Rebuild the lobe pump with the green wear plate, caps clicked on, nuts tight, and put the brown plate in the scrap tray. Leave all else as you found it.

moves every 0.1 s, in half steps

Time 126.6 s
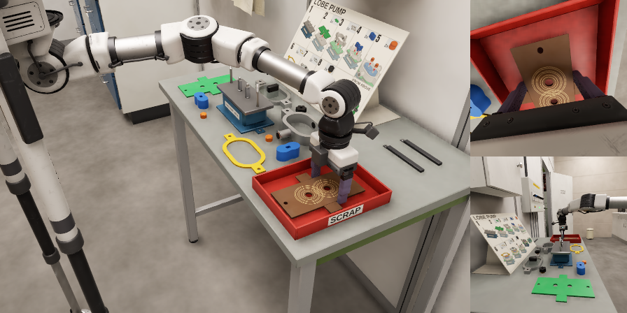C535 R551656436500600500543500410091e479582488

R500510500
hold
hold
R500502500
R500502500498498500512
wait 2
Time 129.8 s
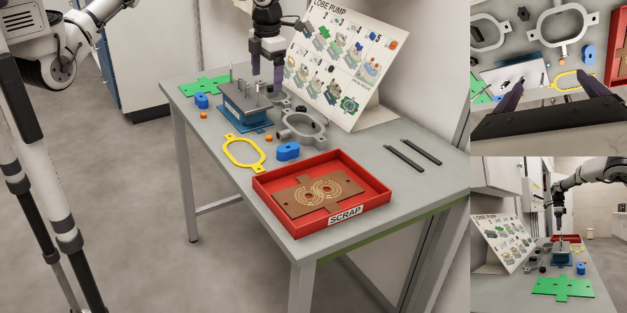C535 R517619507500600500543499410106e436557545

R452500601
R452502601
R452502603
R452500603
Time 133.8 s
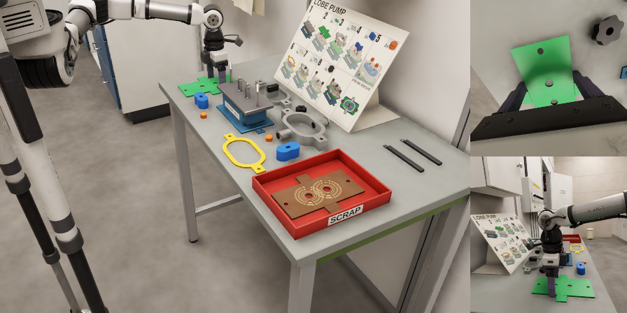C535 R480657582500600501543501410091e393581564

hold
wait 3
R500486500
R500464498
R502430494500504500500
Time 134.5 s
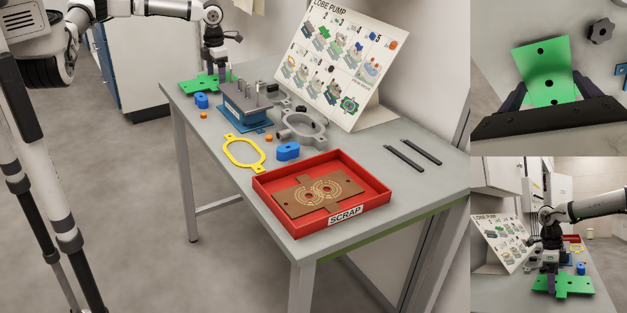C535 R480652582500600500543500410091e393580564

R505406488500508500500
R509396479500516500500
R514398467498524500500
R521408449498536502500
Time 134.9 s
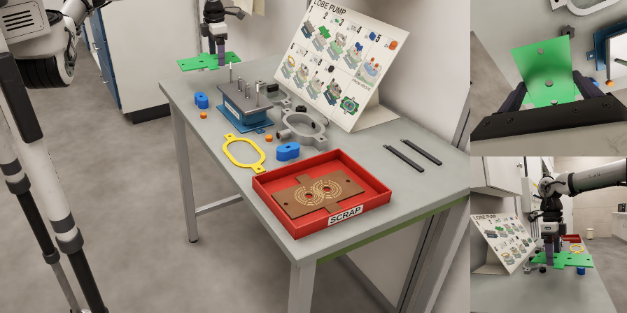C535 R482630576500600500529500404091e393569562

R528420434500546502500
R535438418500556500500
R538454408500564500500
R540470404500570500500
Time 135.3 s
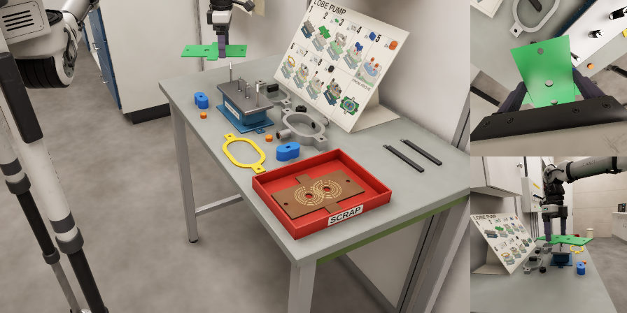C535 R489619561500600500492500400091e399563560

R542480400500572500500
R542486398498572502500
R542486398498570502500
R542488398500570500500
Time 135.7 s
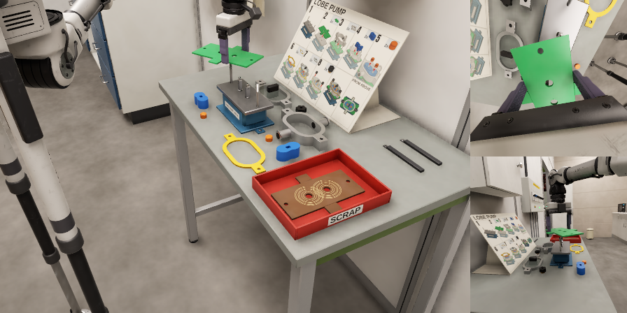C535 R499615537499600500437500422091e410563558

R542490402500570498500
R535498416500560500500
R526508435498546500500
R516522461498528500500
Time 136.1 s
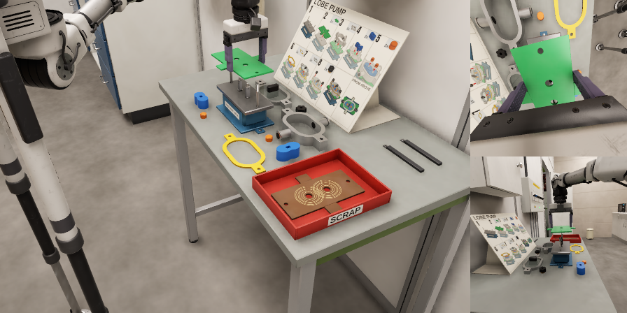C535 R506615520500600500411500454091e422564555

R509530483500512500500
R502520494
R500506500
R500500502500500500500
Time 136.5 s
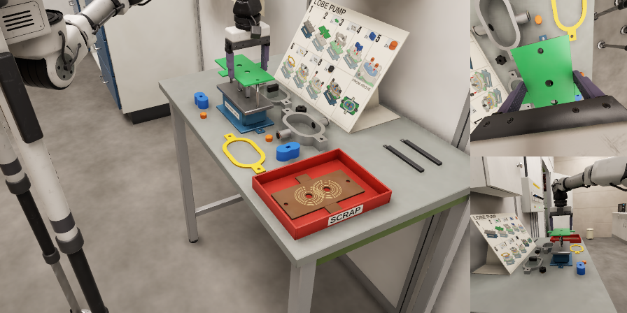C535 R507619519500600500410500457091e424566555

hold
R500500500
R500506500
R500514500
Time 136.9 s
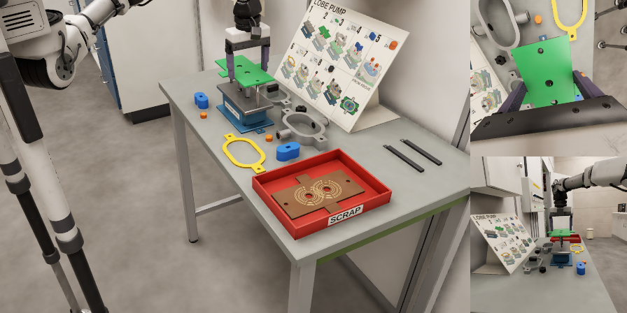C535 R507620519500600500410500457091e424567555

R500516500
R500514500
hold
R500502500
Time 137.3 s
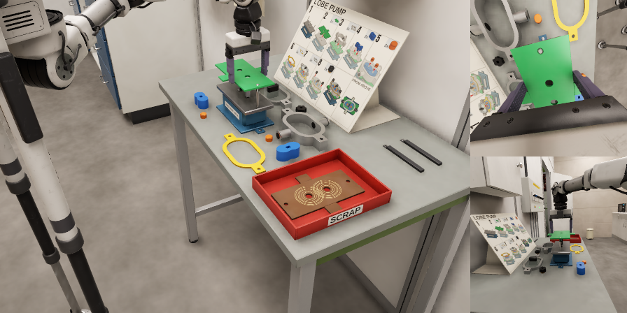C535 R507623519500600500410500457091e424568555

hold
hold
R500514500
R500528500
R500540500
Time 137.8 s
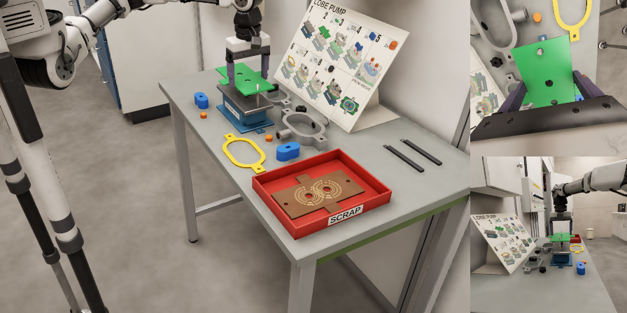C535 R507627519500600500410500457091e425569555

R500544500
R500546500
R500542500
R500532500
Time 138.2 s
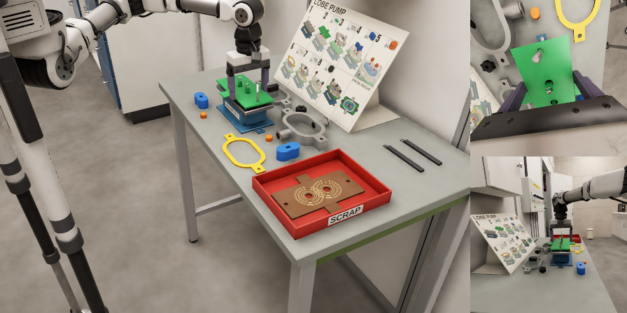C535 R507636519500600500410500457091e425574556

R498522500
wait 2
R500502500
hold
R500502500500500500512
hold
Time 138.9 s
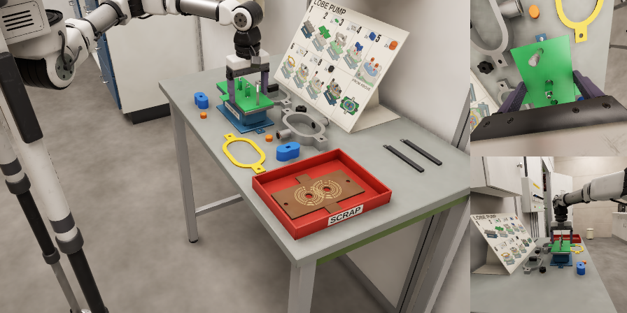C535 R507638519500600500410501457091e425575557

hold
hold
hold
hold
R500484500
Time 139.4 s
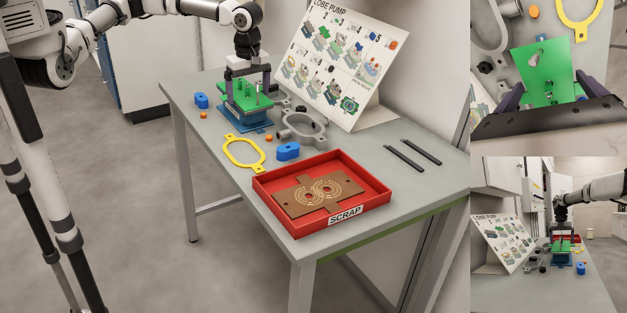C535 R507638519500600500410500457103e425575556

R502466500
R510440495500500500503
R523424485
R546430471
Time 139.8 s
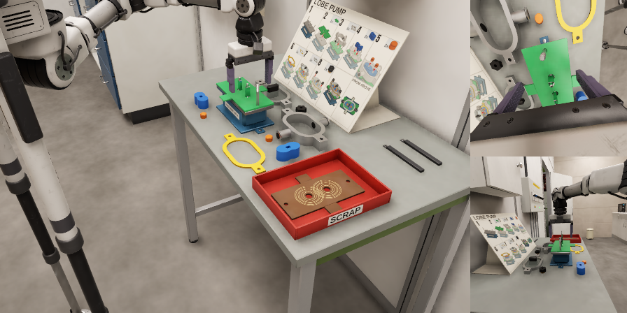C535 R508629518500600500410500457103e427570555

R567446458
R581468451
R587484447
R587496445
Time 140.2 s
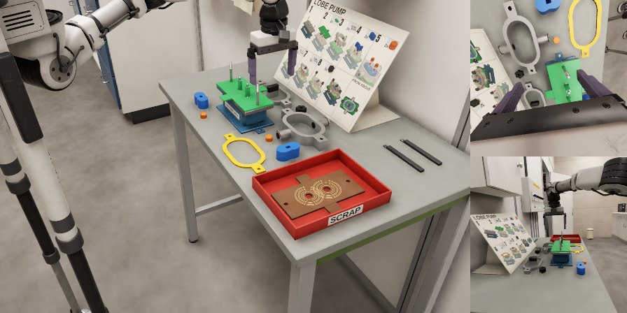C535 R525619508500600500410500457106e443567544

R587506445500502498500
R583526449
R575548456
R554568469
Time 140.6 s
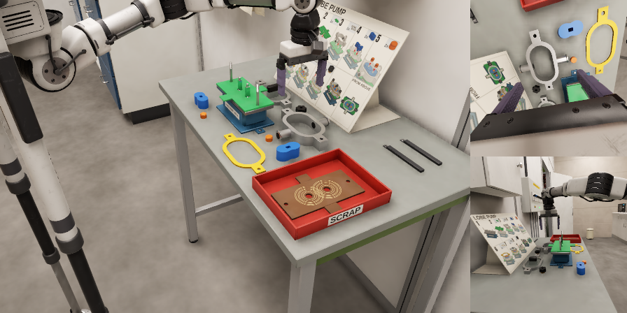C535 R541622498500600500410499457106e459570529

R533580480
R519570491
R508548498
R502524500
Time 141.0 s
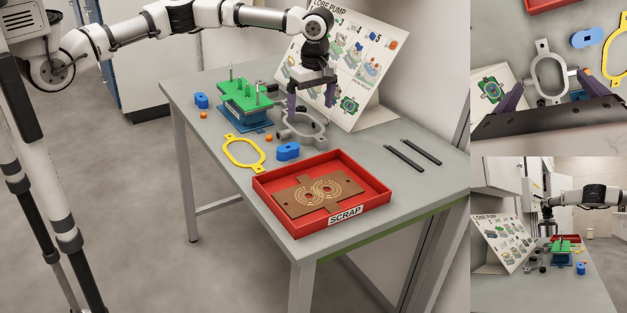C535 R547637494500600500410500457106e463578526

hold
hold
hold
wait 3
R500520500
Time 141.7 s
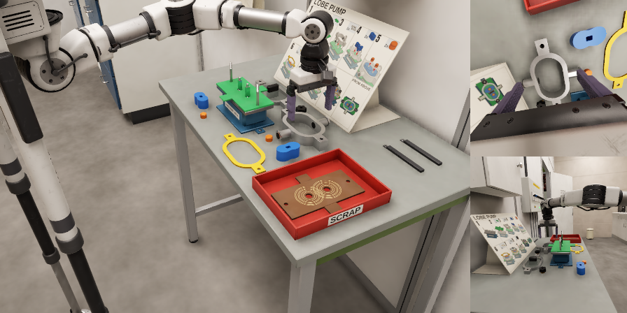C535 R547639494500600500409500457106e463578526

R500542500
R500562502
R500568502
R500558500
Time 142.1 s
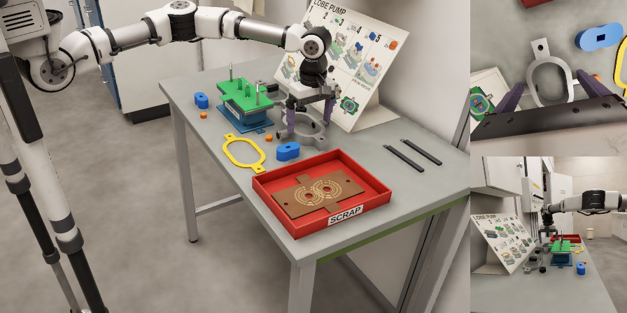C535 R547650494500600500409500458106e463584527

R500538498
R500518500
hold
hold
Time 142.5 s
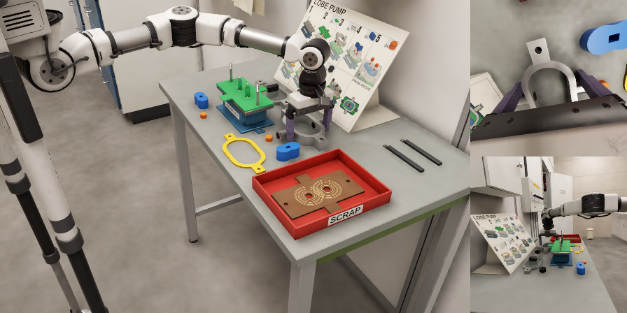C535 R547655494500600500409500458106e464586526

R500498500500500500460
R500498500500500500460
R500500500500500500460
R500500500500500500460
R500500500500500500460
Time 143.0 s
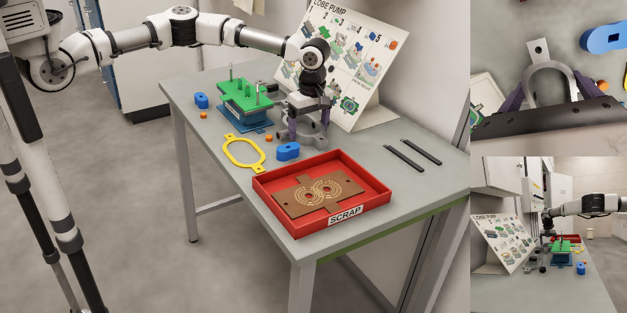C535 R547655494500600500409500458092e463586526

R500500500500500500490
R500500500500500500490
R500500500500500500490
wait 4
R500482500
R500462500
R500422500
R496392502
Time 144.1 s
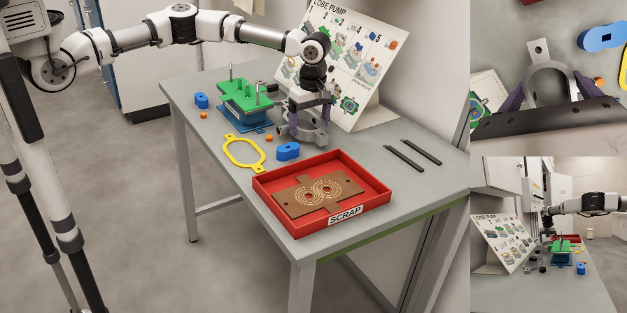C535 R547649494500600499409500457092e463583527

R488374505
R477378513
R462388524
R448400533
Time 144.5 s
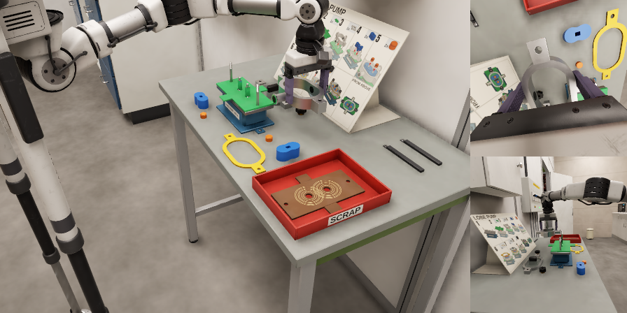C535 R544628496500600499410500457092e459571530

R433414542
R423428547
R415442553e429476556
R413450555e425482554
